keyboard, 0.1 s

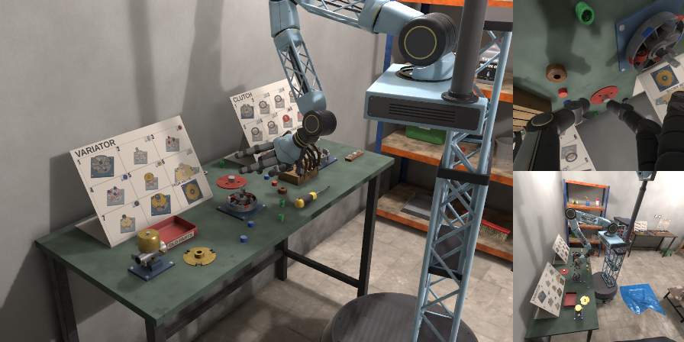R 38 745 1627, -58 74 34, -79 -39 -48, 28, tips 0 -27 176, 30 122 160, 0 24 177, -30 123 158. Camera 832, 0 42 91, 100 0 0

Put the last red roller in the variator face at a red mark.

> d7 f2 w11 i2 e4 l4 z3 index 0 0 -1
